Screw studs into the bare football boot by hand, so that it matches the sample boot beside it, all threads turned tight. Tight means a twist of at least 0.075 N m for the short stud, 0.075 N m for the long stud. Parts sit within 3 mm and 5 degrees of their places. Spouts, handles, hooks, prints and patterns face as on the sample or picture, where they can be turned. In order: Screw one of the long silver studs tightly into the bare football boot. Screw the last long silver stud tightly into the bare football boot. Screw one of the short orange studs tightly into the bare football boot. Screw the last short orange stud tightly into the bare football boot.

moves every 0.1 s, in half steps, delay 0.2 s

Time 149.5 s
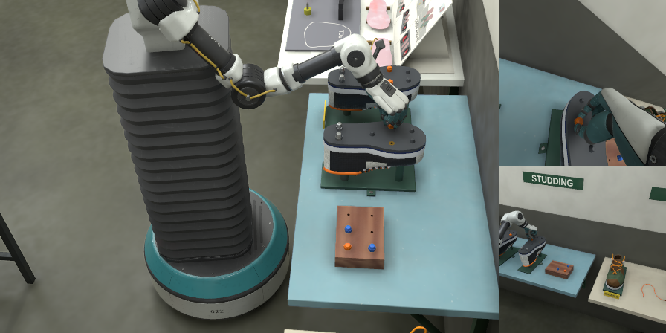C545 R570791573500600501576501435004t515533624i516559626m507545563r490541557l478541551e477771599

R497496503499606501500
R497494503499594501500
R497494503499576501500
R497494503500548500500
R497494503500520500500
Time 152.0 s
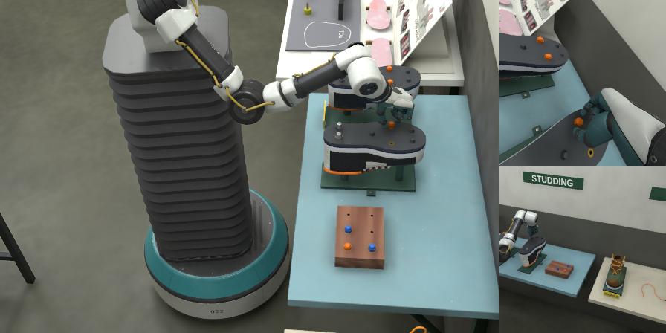C545 R570790573500600499584501554015t515526624i515568625m507544574r490540566l478539560e477767577

R497498503503412500500
R497496503500428500500
R497496503500436500500
R496496504500452500500
hold
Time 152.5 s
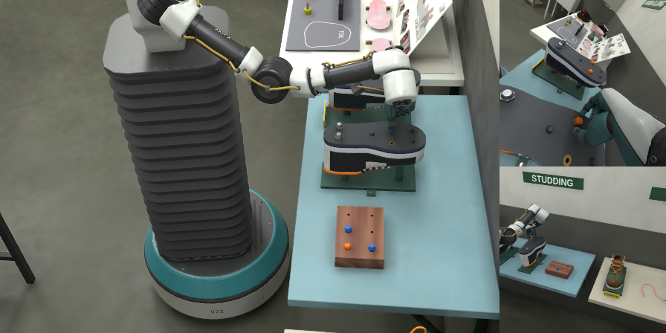C545 R571791573500600500520500598015t515526624i515568625m507544574r490540566l478539560e493749575

hold
hold
R496496501500500500500
Rt500501500i500499500
Rt500505500i500495500
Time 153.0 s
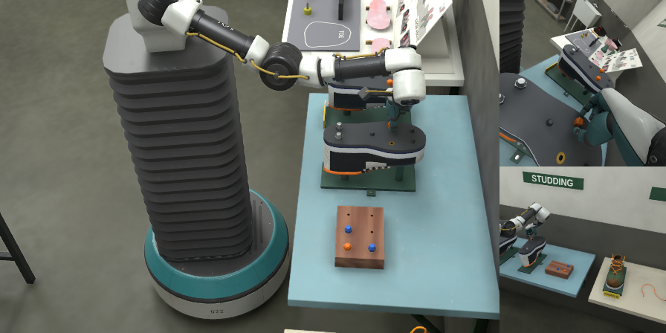C545 R571791573500600500505500600015t515526624i515568625m507544574r490540566l478539560e499741577

R497496503500502500500
R497496503500506500500t499505500i500495500
R496496501499508499500t500504500i501495500
R496496501499510499500t500499500i501495500
R497496503500514500500i500495500
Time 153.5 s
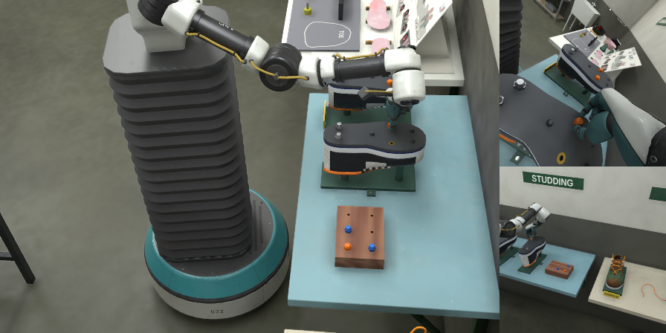C545 R571791573500600500507500600007t515531625i515562625m507544574r490540566l478539560e499741577

R497498503500528500500t501506498i501495498
R497498500500544500500t501513497i501490496m500500497r500500498l501500498
R497496500500564500500t502519494i503485493r500500497
R497496500500582500500t502517495m500500497r500500497l501500497
R497496503500594500500i503484494m500500497r500500497
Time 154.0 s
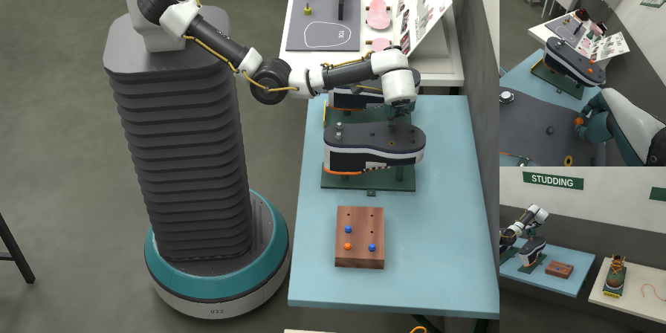C545 R571791573500600500533500594004t515533624i516559625m507544572r490540565l479539559e493750575

R497496503500602500500m500500497r500500497l501500497
R497496503500604500500t503515495m500500497r500500497
R499496501500606500500
R499496501500608500500t504515495i502483494m500500497r500501497l500500498
R497496503497608500500
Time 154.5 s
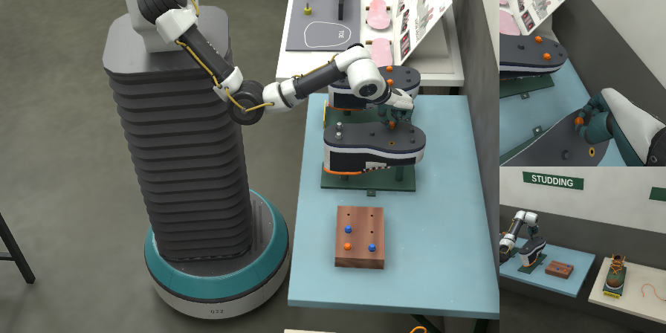C545 R570791573499600500594500534003t514534624i517560625m507544568r490540560l479539555e476767577

R497496503497606500500m500500497l500501498
R497496503499606501500
R499496501499606501500m500501498r499501499l500501499
R497496503499608501500
R497496503499606501500
